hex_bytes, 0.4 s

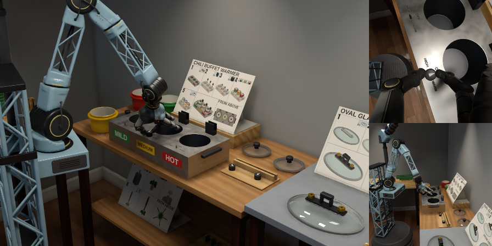R -159 927 2104, -14 88 45, 92 -6 39, 21, tips 0 -23 175, 30 124 158, 0 21 177, -30 126 155. Base. Camera 1066, 0 39 92, 100 0 0

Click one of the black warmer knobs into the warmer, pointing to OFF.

7F77FB80E800800800D6D80072783F80080080D80093486A800800800800800800
